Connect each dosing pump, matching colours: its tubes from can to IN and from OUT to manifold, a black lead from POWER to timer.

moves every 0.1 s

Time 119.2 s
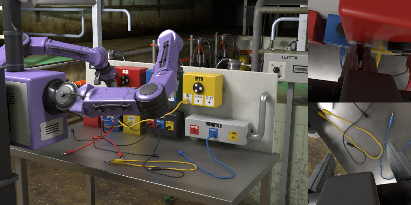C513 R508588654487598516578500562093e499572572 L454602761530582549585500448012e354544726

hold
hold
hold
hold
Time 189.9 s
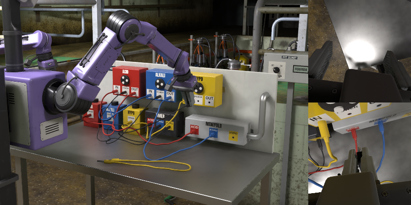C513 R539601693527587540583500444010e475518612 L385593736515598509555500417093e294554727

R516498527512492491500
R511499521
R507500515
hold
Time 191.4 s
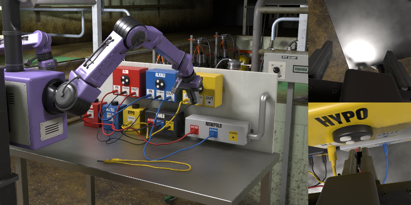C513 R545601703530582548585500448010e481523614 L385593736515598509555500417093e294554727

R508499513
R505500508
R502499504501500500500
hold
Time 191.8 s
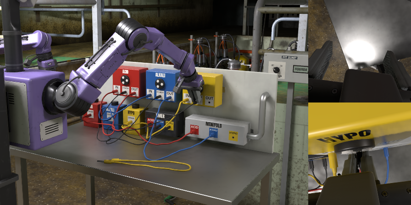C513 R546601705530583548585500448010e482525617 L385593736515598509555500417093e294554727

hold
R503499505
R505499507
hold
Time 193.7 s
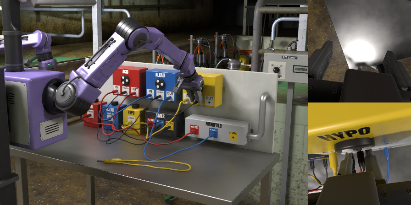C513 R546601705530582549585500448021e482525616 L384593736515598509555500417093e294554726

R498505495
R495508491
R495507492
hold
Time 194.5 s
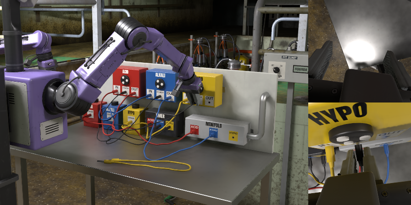C513 R545603703530582549585500448011e482524615 L385593736515598509555500417093e294554727

hold
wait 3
R502500504
R505500508
R507500512500500500500
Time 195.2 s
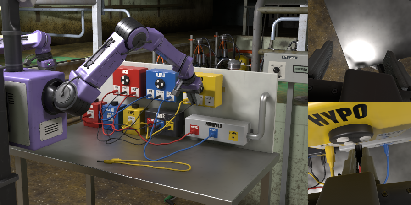C513 R545603703529582548585500448011e482525616 L384593736515598509555500417093e294554727

R510500515
R510500515
R508501513
R507501512
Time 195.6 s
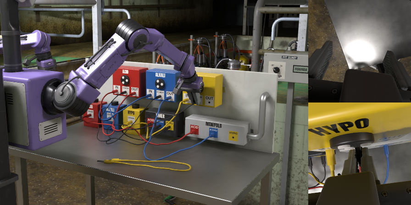C513 R546603704528584547585500448011e483526618 L384593735515598510555500416093e294554727

hold
hold
R502501505
R499501499
R498501498
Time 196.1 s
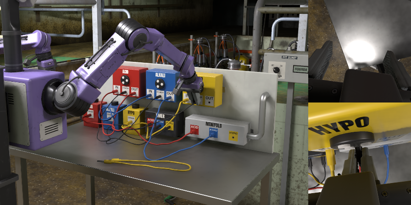C513 R546603704529583548585500448011e482525617 L384593736515598509555500417093e294554727

R498501497
hold
hold
R498500498 L500500500
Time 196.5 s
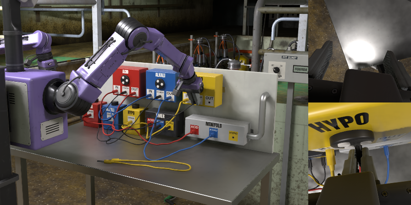C513 R546603704530582549585500448011e482524616 L384593737515599509555500417093e294554726

R499499500500500500500 B500500500
hold
L500499499
hold
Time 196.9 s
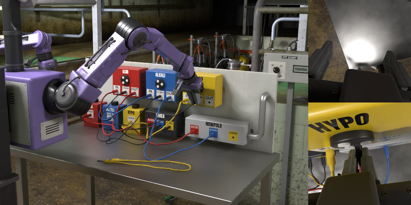C513 R546603704530582548585500448011e482524616 L385593737515599509555500417093e294554727

R500500500500500500500
hold
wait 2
R500500500500500500519
R499500499
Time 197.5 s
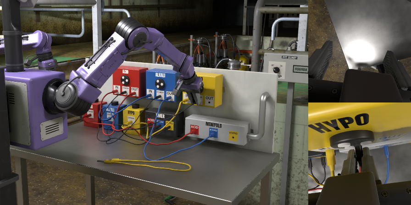C513 R546603704530582548585500448028e482525616 L385593736515598509555500417093e294554727

R498500498
hold
R499500498
R499497497
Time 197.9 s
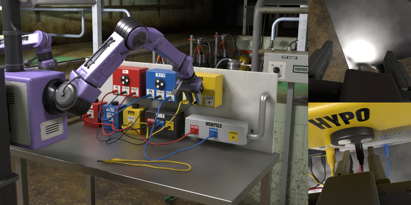C513 R545603703530582548585500448030e482524616 L385593736515598509555500417093e294554727

R497493494
R492486488500498500500
R485480482500496500500
R476483477499488501500
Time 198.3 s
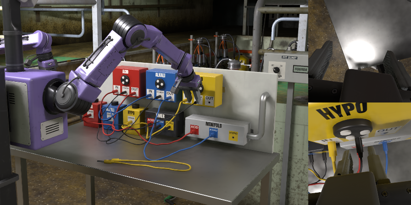C513 R543599700529582549586500449030e480522611 L385593737515599509555500417093e294554727

R467494476497479502500
R459509476495470502500
R454520477494463502500e513515463
R450525477493459501500e500501485
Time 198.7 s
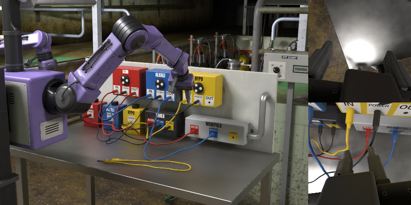C513 R530599691512585552598499478030e482524596 L385593736515598509555500417093e294554727

R449526477493457501500e489491503
R449525477493457500500e486487511
R450526476493457499500e492493508
R451526474493457498500e497497504
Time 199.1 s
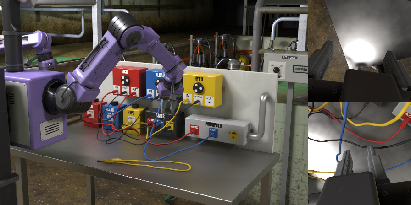C513 R512608683487589544596499529030e479521597 L384593737515598509555500417093e294554727

R452527473493457497500e501500501
R452526473494457496500e502502500
R453526474494457496500
R454526474495458495500
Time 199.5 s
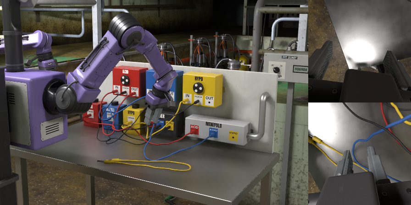C513 R495618674473593526568499574030e479521597 L385593736515598509555500417093e294554727

R455526473496458495500
R456525473497459494500
R459524475498460494500
R465520479498467495500
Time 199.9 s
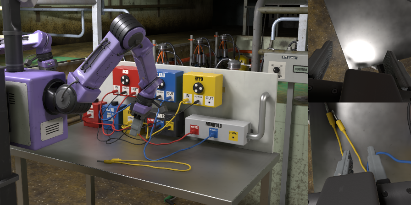C513 R479627664471596507523500597030e479521598 L385593736515598509555500417093e294554727

R474515485499475496500
R485508491500485498500
R493504496
hold
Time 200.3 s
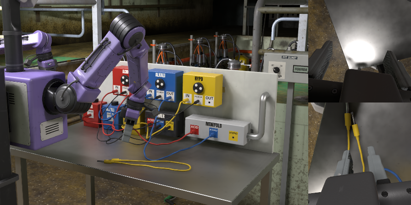C513 R472631660474597500499500600030e480521599 L385593737515598509555500417093e294554727

R500500500
hold
hold
hold
R495508499498500504490
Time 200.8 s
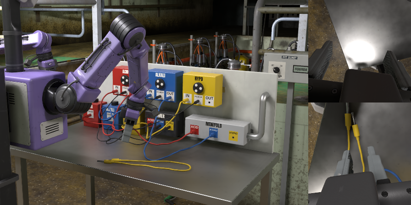C513 R472631660474597500499500600029e480521599 L385593736515598509555500417093e294554727

R489517499497500510500
R481531498495499518500
R477539498494499523500
R477541497494500522500
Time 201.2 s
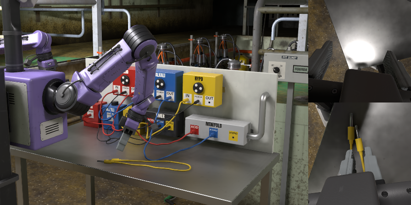C513 R465642660454588493497506600020e489531604 L385593737515598509555500417093e294554727

R483536498495500517500
R490525499498500510500
R495515500
R499506500
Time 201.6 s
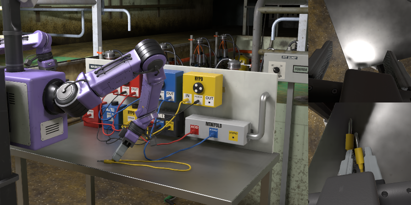C513 R462651660443582491496509600020e497542610 L385593737515598509555500417093e294554727

R500502500500501499480
hold
R500500500500500500500
hold
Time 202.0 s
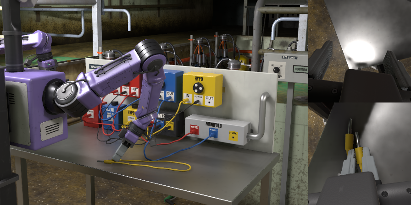C513 R462651660443582491497509600013e497542610 L385593737515598509555500417093e294554727

hold
hold
R500490499500501500500
R501479498500504500500
R505460497500511500500
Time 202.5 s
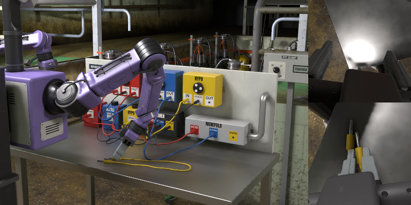C513 R462648659443582492498509600013e496541607 L385593737515599509555500417093e294554727

R510447495500518500500
R518447495501523500500e475471450
R524456495500524501500e462458478
R529464497500525501500e444443517
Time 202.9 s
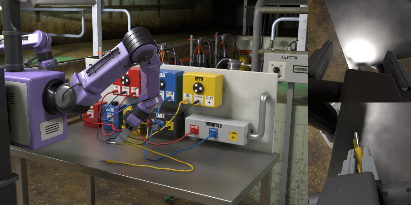C513 R467631657443582507523507597013e488530592 L385593736515598509555500417093e294554727

R543467501500529500500e436442538
R558466505501535498500e446458536
R572471506502540498500e466478530
R579477505502541499500e482491532
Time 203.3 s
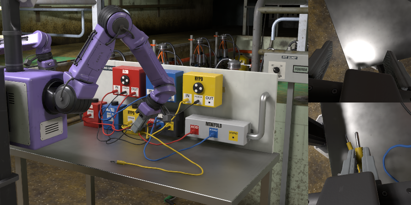C513 R485619658451582529559506580013e469513604 L384593737515598509555499417093e294554727

R584486505502541499500e494501540
R585492507501540499500e505508536
R585498509501540498500e516513525
R584503509500540498500e523517514
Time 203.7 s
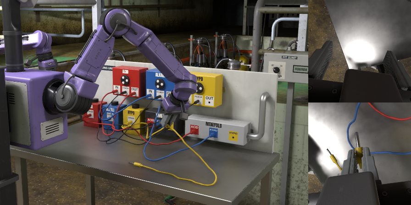C513 R515615661472582550590504543013e469515616 L385593737515598509555500417093e294554727

R585510507500540498500e527520511
R585515507500540498500e528524513
R583521509500540498500
R580527510500539498500
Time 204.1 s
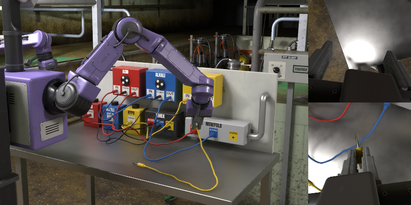C513 R545619663500582557600503497013e479523621 L385593736515598509555500417093e294554727

R573533513500537498500
R565539515500534498500
R552537518500528498500
R538530521500520499500
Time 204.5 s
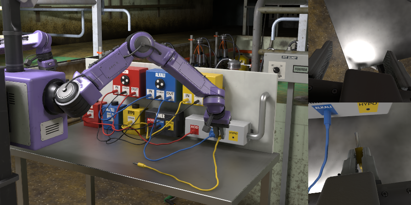C513 R569631669524582552590501457013e488537629 L385593736515598509555500417093e294554727

R524518520500512499500
R513509517
R506503510
R502502504
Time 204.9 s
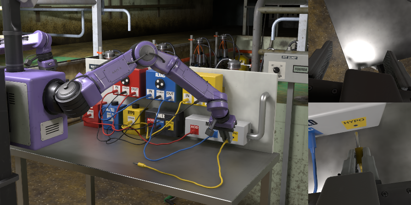C513 R576635675530582549585500448013e491544634 L385593737515598509555500417093e294554727

hold
hold
hold
R501500503
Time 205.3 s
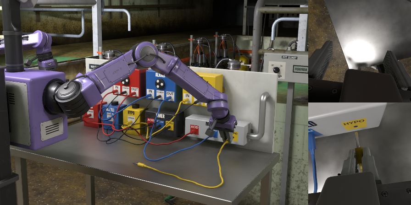C513 R576635675530582549585500448013e491544634 L385593736515598509555500417093e294554727

R503500506
R506500509
R506500510
R505500507
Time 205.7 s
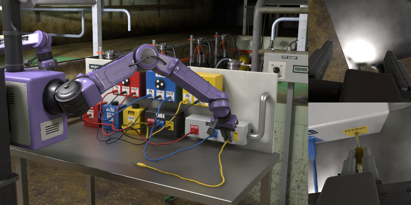C513 R578636678530582548585500448013e491547635 L385593736515598509555500417093e294554727

hold
hold
hold
R503500506
R506499511
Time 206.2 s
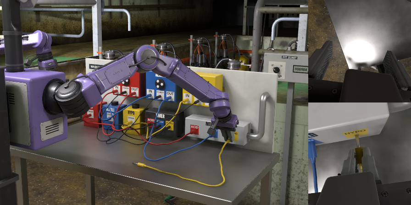C513 R579636679530582549585500448013e492548636 L385593736515598509555500417093e294554727

R509500515
R509499516
R511500519
R512499520
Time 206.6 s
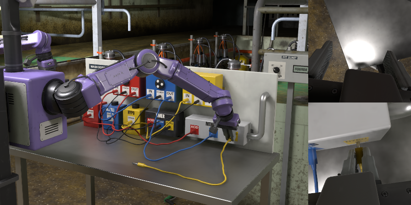C513 R580636681528584547586500448013e492552638 L384593736515598509555500417093e294554727

R512500520 L501501502
R511500519
hold
hold
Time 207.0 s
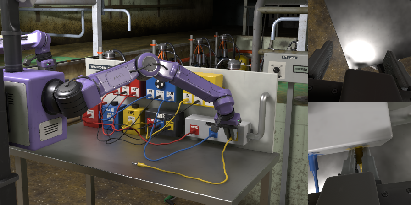C513 R582636684528584547585500448013e493555639 L384593736515598510555500417093e294554727

hold
hold
R502500505
R498500499e497489498
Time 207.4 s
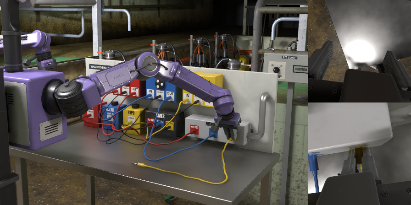C513 R582636684529583547585500448013e493555639 L384593736515598510555500417093e294554726

R497500498
R497500498 L501501501
hold
R498500498
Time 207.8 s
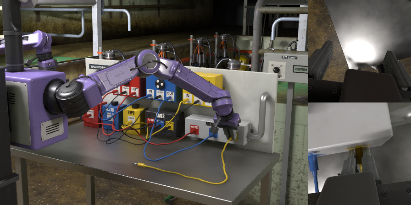C513 R582636684530582548585499448013e492552639 L385593737515599509555500417093e294554726

L500500500
R499499500500500500500 B500500500
hold
hold
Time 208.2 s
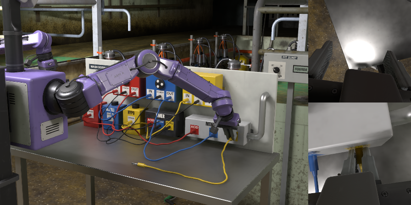C513 R582636684531582548585499448013e492552639 L385593737515598509555500417093e294554727

hold
R499499500500500500517
R499499499
R498500497
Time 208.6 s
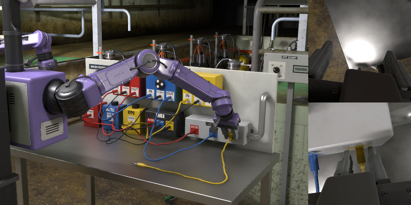C513 R581635684531582548585499448030e492552639 L385593737515598509555500417093e294554727

R499501497500500501500
hold
hold
hold
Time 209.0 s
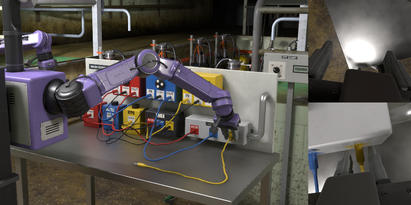C513 R581636683530582548585500448030e492552638 L385593737515598509555500417093e294554727

R498496497
R495491493
R491481487500498500500
R485471482500496500500
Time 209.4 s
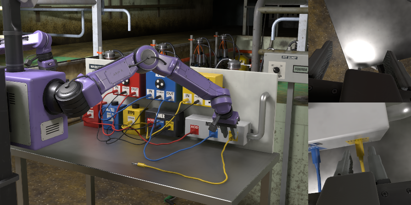C513 R579632680529582549586500448030e491548637 L385594737515599509555500417093e294554727

R475465479498490501500
R463463477496483502497
R450468475494475502500e478460482
R440475473493470503500e475461482
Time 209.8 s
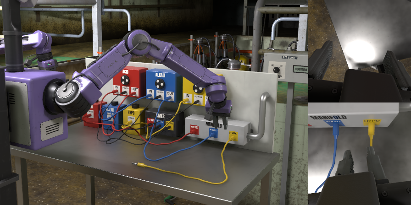C513 R566620672518585550595499468027e485534631 L385594737515599509555500417093e294554727

R432483472492467503500e473465484
R429489471492466502500e472468485
R428494470492465501500e471471487
R428498469492465500500e470474489
